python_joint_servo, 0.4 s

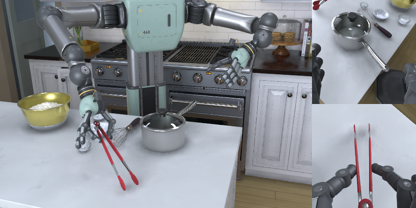R joints 104 55 -126 82 -27 3 -168, 739 -384 127, 61 19 -77, 33 -95 2, 20, tips 0 -20 145, 23 85 141, 0 18 147, -23 85 141. L joints 70 51 -59 92 -69 31 140, 565 120 239, -2 -82 -57, -100 -2 7, 126, tips 0 76 145, 23 -74 147, 0 -74 147, -23 -74 147. Torso joints 837. Camera 1801 -520 643, -89 27 -36, 30 95 -2
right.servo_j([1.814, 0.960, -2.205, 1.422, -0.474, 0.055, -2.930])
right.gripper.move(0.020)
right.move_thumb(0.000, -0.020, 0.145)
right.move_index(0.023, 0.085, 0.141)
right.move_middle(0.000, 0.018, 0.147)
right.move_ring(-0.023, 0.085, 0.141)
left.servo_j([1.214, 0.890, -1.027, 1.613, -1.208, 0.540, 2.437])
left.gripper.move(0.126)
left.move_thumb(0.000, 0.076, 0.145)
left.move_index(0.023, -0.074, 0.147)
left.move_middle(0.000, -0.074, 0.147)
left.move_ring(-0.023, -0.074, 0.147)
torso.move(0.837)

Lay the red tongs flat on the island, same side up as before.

right.servo_j([1.752, 0.855, -2.311, 1.242, -0.539, 0.246, -3.032])
right.gripper.move(0.005)
right.move_thumb(0.000, -0.014, 0.144)
right.move_index(0.023, 0.086, 0.141)
right.move_middle(0.000, 0.009, 0.144)
right.move_ring(-0.023, 0.086, 0.141)
left.servo_j([1.212, 0.892, -1.026, 1.617, -1.207, 0.539, 2.438])
